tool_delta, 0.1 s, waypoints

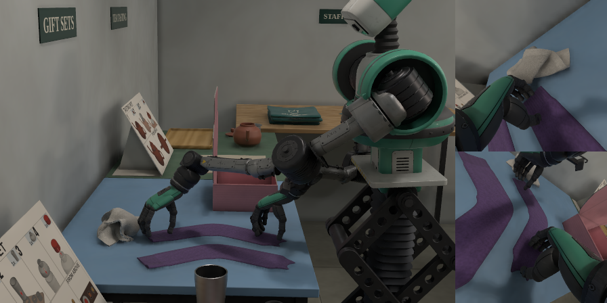R 124 619 1600, 1 100 0, -86 0 51, 50, tips 15 14 124, 21 79 126, 4 80 125, -12 80 122, -27 82 109. L -184 621 1620, 1 100 -1, 98 0 20, 45, tips 15 -17 124, 21 -76 126, 4 -77 126, -12 -78 122, -28 -79 109. Base. Camera 644, 0 23 97, 100 -2 0

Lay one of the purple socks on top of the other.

R501501514500500499499t500500500i500500500m500500500r500500500l499500500 L500499513500500500501t500499500i500501500m500500500r500500500l500500500 B500500500
